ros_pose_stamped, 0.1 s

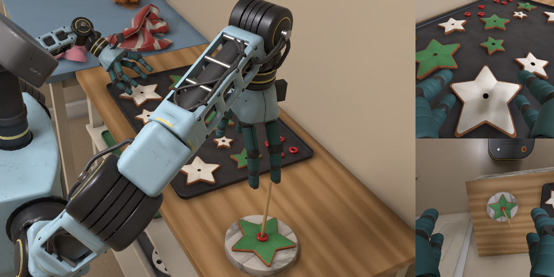R 398 -257 370, 0 0 -100, 0 100 0, 112, tips 19 -66 131, 19 66 131, -19 66 131, -19 -66 131. L 423 510 56, 62 -58 -53, -68 -73 0, 80, tips 19 48 131, 19 -48 131, -19 -48 131, -19 48 131. Base. Camera 73 -852 912, 31 73 -61, 93 -37 4
right_pose: {position: {x: 0.3984, y: -0.2568, z: 0.3699}, orientation: {x: 0.000, y: -1.000, z: 0.000, w: 0.001}}
right_gripper: {position: 0.1117}
right_thumb: {thumb_x: 0.0186, thumb_y: -0.0658, thumb_z: 0.1312}
right_index: {index_x: 0.0186, index_y: 0.0657, index_z: 0.1312}
right_middle: {middle_x: -0.0186, middle_y: 0.0657, middle_z: 0.1312}
right_ring: {ring_x: -0.0186, ring_y: -0.0657, ring_z: 0.1312}
left_pose: {position: {x: 0.4228, y: 0.5100, z: 0.0560}, orientation: {x: 0.814, y: -0.318, z: 0.451, w: 0.179}}
left_gripper: {position: 0.0802}
left_thumb: {thumb_x: 0.0186, thumb_y: 0.0482, thumb_z: 0.1310}
left_index: {index_x: 0.0186, index_y: -0.0482, index_z: 0.1313}
left_middle: {middle_x: -0.0186, middle_y: -0.0479, middle_z: 0.1310}
left_ring: {ring_x: -0.0186, ring_y: 0.0483, ring_z: 0.1311}
base: {forward: 0.0000, left: 0.0000, turn_left: 0.000}

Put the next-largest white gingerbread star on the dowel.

right_pose: {position: {x: 0.3984, y: -0.2567, z: 0.3699}, orientation: {x: 0.000, y: -1.000, z: -0.001, w: 0.001}}
left_pose: {position: {x: 0.4216, y: 0.5108, z: 0.0347}, orientation: {x: 0.813, y: -0.322, z: 0.450, w: 0.182}}
left_gripper: {position: 0.0804}
left_thumb: {thumb_x: 0.0186, thumb_y: 0.0483, thumb_z: 0.1310}
left_index: {index_x: 0.0186, index_y: -0.0485, index_z: 0.1315}
left_middle: {middle_x: -0.0186, middle_y: -0.0482, middle_z: 0.1310}
left_ring: {ring_x: -0.0186, ring_y: 0.0486, ring_z: 0.1311}
base: {forward: 0.0000, left: -0.0001, turn_left: 0.000}
